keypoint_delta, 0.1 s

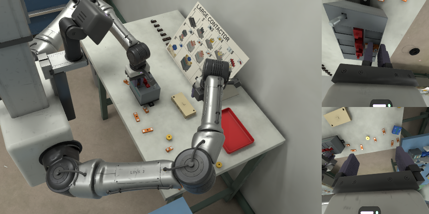R 234 885 667, 0 100 0, 45 0 -89, 94. L -9 1085 925, 0 100 1, -88 0 -47, 16. Base. Camera 1188, 7 81 59, 100 -9 0

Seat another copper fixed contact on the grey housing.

L497482504494500493510500504
